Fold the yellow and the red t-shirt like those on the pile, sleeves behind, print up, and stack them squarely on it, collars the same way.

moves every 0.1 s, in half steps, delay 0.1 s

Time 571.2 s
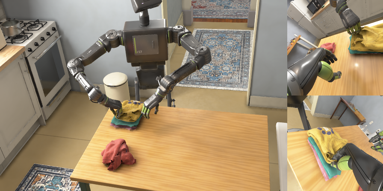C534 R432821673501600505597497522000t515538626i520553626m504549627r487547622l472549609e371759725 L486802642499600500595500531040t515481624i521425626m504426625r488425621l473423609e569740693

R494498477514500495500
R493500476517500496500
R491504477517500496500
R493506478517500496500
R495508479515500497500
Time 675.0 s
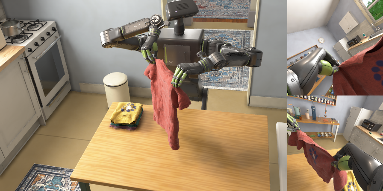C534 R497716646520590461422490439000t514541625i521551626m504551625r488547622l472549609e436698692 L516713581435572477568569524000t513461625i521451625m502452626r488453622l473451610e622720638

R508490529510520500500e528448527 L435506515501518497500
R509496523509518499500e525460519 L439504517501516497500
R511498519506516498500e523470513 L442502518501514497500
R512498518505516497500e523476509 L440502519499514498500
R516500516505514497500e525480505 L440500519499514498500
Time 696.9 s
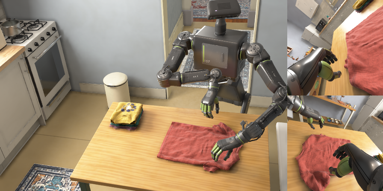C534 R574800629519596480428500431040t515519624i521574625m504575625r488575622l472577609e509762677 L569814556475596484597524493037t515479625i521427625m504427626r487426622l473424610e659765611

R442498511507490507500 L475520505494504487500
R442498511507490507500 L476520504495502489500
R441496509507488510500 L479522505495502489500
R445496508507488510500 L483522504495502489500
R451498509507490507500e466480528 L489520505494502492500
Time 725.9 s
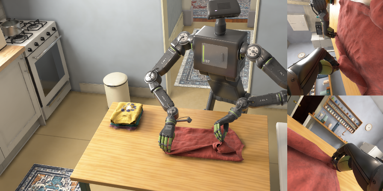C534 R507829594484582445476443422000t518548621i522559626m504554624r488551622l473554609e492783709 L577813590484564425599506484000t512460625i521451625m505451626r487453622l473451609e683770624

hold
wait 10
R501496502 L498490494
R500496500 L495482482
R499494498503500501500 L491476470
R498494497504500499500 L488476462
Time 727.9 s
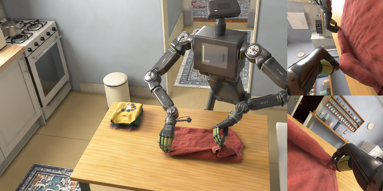C534 R507828592484584449476446419000t518548621i522559626m504554624r488551622l473554609e492781706 L573808573485566427599505484000t512460625i521451625m505451626r487453622l473451609e677765618

R498498497503500498500 L490508454507500500500
R498498497504500499500 L490512456507500500500e474484479
R499496498504500499500 L490514461507500500500e472484480
R497496499 L492514471506500498500e477492487
R498498501502500499500 L495514482504500499500
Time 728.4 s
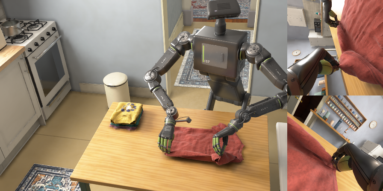C534 R506828591485586452475449418000t518548621i522559626m504554624r488551622l473554609e492779704 L570812562485571431599505485000t512460625i521451625m505451626r487453622l473451609e672762614

L497510492
hold
hold
hold
hold
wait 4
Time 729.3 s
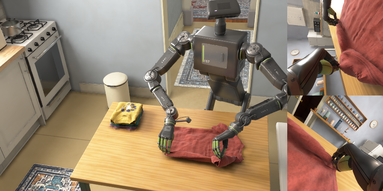C534 R506829591485587452475450417000t518548621i522559626m504554624r488551622l473554609e492779704 L570814560485572432599506485000t512460625i521451625m505451626r487453622l473451609e670762613

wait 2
L499496506
L502492513
R499496503498500501500 L503488522496500501500
R501496504496500501500 L505488533493500500500
R502498506 L507488542493500500500
R502498506496500501500 L509490545491500501500
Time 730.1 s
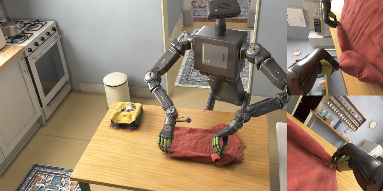C534 R507829591485586451475449418000t518547621i522559626m504554624r488551622l473554609e492779704 L571812565485569430599505485000t512460625i521451625m505451626r487453622l473451609e672763615

R500496507 L509494542491500501500
R500498507497500502500 L508500540
R500500507497500502500 L508506540497500499500
R500500507496500501500 L509514538
R500500507494500502500e499504506 L508520536
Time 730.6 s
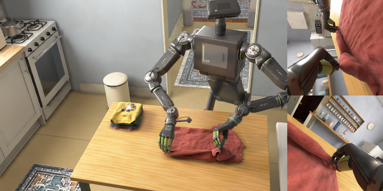C534 R507828592484584448476446420000t518548621i522559626m504554624r488551622l473554609e492781706 L573813576485566426599505484000t512460625i521451625m505451626r487453622l473451609e678767619

R503502508494500502500 L509524538
R503502508496500501500 L509524538
R500500507 L509524535502500499500
R500502507498500501500 L508524533504500499500
R502502506 L508524533506500498500
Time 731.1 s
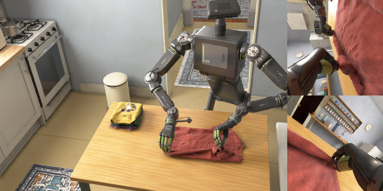C534 R507829593483582445476443422000t518548621i522559626m504554624r488551622l473554609e492783708 L576820585485566427599505484000t512460625i521451625m505451626r487453622l473451609e681771623

R502502506497500499500 L507524532506500498500
R502502506 L505518525
R501502504498500501500 L504514519503500501500
L502506511
R499498503
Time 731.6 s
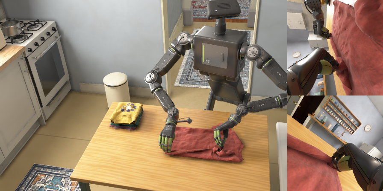C534 R508830594483581444476441423000t518548621i522559626m504554624r488551622l473554609e493784709 L578825591485569430599506485000t512460625i521451625m505451626r487453622l473451609e682774626

hold
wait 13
L501502509
L504508517502500499500
L505508518
L505508518502500499500
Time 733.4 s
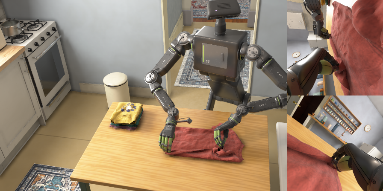C534 R508830594483581444476441423000t518548621i522559626m504554624r488551622l473554609e493784709 L578827593485570430599505485000t512460625i521451625m505450627r487453622l473451609e683775627

L506506520504500499500
L505504521504502499500
L505504521504500499500
L505502521504500499500
L502500513
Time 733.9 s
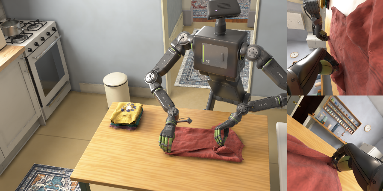C534 R508830594483581444476441423000t518548621i522559626m504554624r488551622l473554609e493784709 L579829598485572433599506485000t512460625i521451625m505450627r487453622l473451609e684775628

hold
hold
hold
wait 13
L498496494502500499500
L495496486
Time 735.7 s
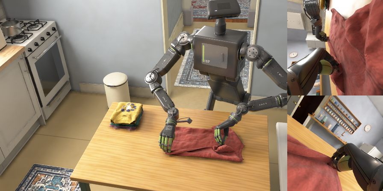C534 R508830594483581444476441423000t518548621i522559626m504554624r488551622l473554609e493784709 L580829599485573434599505484000t512460625i521451625m505450627r487453622l473451609e684775628

L495498482503500501500
L494500480504500499500
L492498481
L493498483503500501500
L494496485503500501500
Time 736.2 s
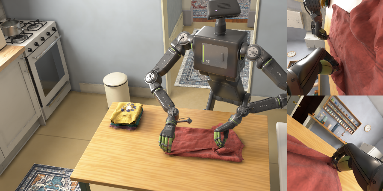C534 R507830594483581444476441423000t518548621i522559626m504554624r488551622l473554609e493784709 L578829594486575435599505484000t512460625i521451625m505450627r487453622l473451609e682774626

L494496485503500501500
L496498491
hold
hold
hold
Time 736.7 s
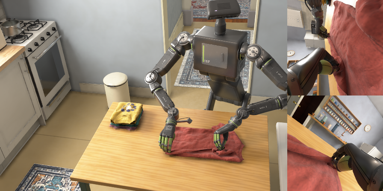C534 R508830594483581444476441423000t518548621i522559626m504554624r488551622l473554609e493784709 L577829590486576437599506484000t512460625i521451625m505450627r487453622l473451609e681773624

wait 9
Lt506471488i499511495m500509495r500498500l499498501
L499496503t504489495i500499499m499497498r500493500l498494501
Lt503509499i500487501m499488500r500483500l498483501
L499494503t502518500i499484500m500486499r500482500l500480500
L499494503t502521500i499484500m501487499r501488500l501486500
L501492504t500512500m500490499r500491500l501493499
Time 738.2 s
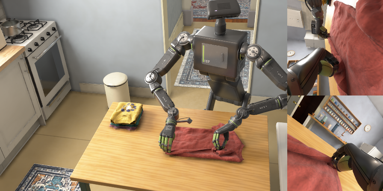C534 R508830594483581444476441423000t518548621i522559626m504554624r488551622l473554609e493784709 L577829590486576437599506485010t515465624i521440626m504440626r487439622l471436610e681773624

L502490506t500503500i500496500m500495500l501497499
L503486508502500499500
L503484508503496498500
L503482508506492498500
L503476508509486499500
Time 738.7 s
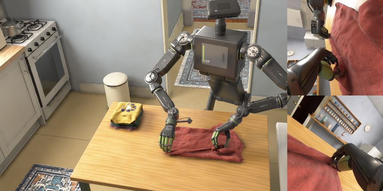C534 R508830594483581444476441423000t518548621i522559626m504554624r488551622l473554609e493784709 L578826591487577438599505486030t515476624i521431626m504431625r487430622l472429609e682771624

L504470509512482497500
L504472509514480495500
L505474507513478498500
L503478505513478501500
L502480503513480501500e492494491
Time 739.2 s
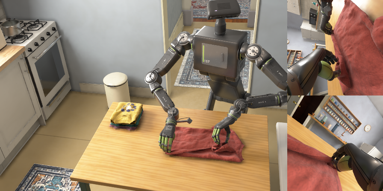C534 R507830594483581444476441423000t518548621i522559626m504554624r488551622l473554609e493784709 L579820593498584446600504503030t515476625i521431626m504431625r487430622l472429609e680770622

L504482502514480503500
L504484502514480503500
L502484503512480504500
L502484503512480504500
L504486502511478502500
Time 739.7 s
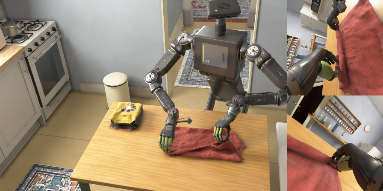C534 R508830594483581444476441423000t518548621i522559626m504554624r488551622l473554609e493784709 L581816594506591459597506525030t515476625i521431626m504431625r487430622l472429609e678770621

L504486502514478503500
L501486502514480503500
L503488501512480504500
L503490501512478504500
L503492501512478504500
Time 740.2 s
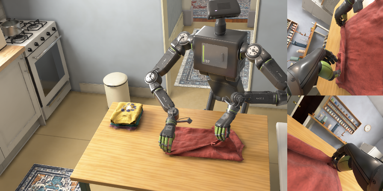C534 R508830594483581444476441423000t518548621i522559626m504554624r488551622l473554609e493784709 L582813594509595471590504543030t515476624i521431626m504431625r487430622l472429609e676770620

L500492500511480502500
L500492500511482502500
L501494502511484502500
L501498502508488502500
L501498502
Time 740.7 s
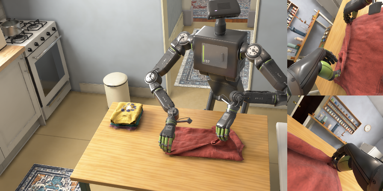C534 R507830594483581444476441423000t518548621i522559626m504554624r488551622l473554609e493784709 L582812594511598485580500560030t515476624i521431626m504431625r487430622l472429609e674772619

L501498502500498500500
hold
hold
hold
hold
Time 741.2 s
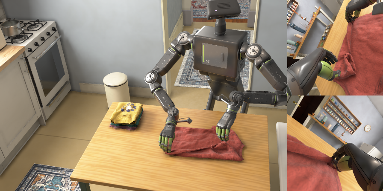C534 R507830594483581444476441423000t518548621i522559626m504554624r488551622l473554609e493784709 L582812594511598486579500562030t515476625i521431626m504431625r487430622l472429609e674772619

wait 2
L499496503
hold
Lt500497500i500503500m500502500r500502500l500501500
L499500503500496500500t500494500i500506500m500505500r500506500l500505500
L498500504501490502500m500505500
L495502503502484503500t500492498i500505499m500502499l500504500
L495504503502476503500t500499499i500502499m500501499
L495508503502472503500t500501500m500501500
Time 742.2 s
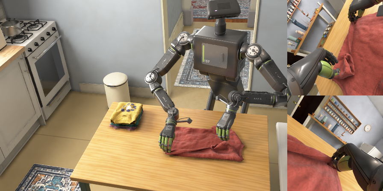C534 R508830594483581444476441423000t518548621i522559626m504554624r488551622l473554609e493784709 L582813594510599489573500569016t515468624i521437625m504435625r487436622l472433609e672773619

L495508503503472505500t500502501i500499500
L496508505503472505500t500501501
L496508505502470503500
L495508503502470503500
L493508505503472505500
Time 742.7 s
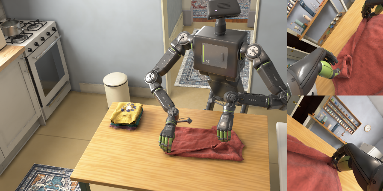C534 R508830594483581444476441423000t518548621i522559626m504554624r488551622l473554609e493784709 L580816595508600494551501586018t515470624i521437625m504436625r487436622l472434609e667779620

L493510505503472505500
L495510503502472503500
L495508503502472503500e477514501
L496508505501472504500e477514501
L495510503499472503500e475518505
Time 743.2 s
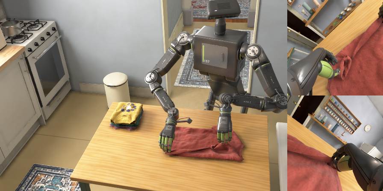C534 R507830594483581444476441423000t518548621i522559626m504554624r488551622l473554609e493784709 L579819596504600499525500597018t515470624i521437625m504436625r487436622l472434609e660784622

L496514505499472503500e471520508
L495512503499472503500e474518508
L496514505499470503500e472518509
L496510505499474503500
L498508504501482502500
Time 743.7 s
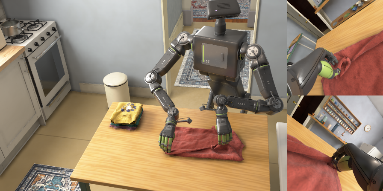C534 R507830594483581444476441423000t518548621i522559626m504554624r488551622l473554609e493784709 L577823597501600500498500600018t515470624i521437625m504436625r487436622l472434609e653789624

L498504501501490502500
hold
hold
L501498502
L501504502
L501512502
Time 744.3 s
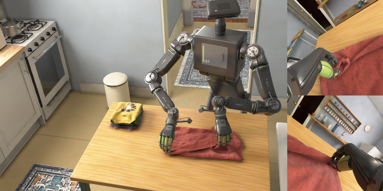C534 R507830594483581444476441423000t518548621i522559626m504554624r488551622l473554609e493784709 L577824597500600500492500600018t515470624i521437625m504436625r487436622l472434609e651790625

L501516502
L501516502
L501516502
L501514502
L501508502
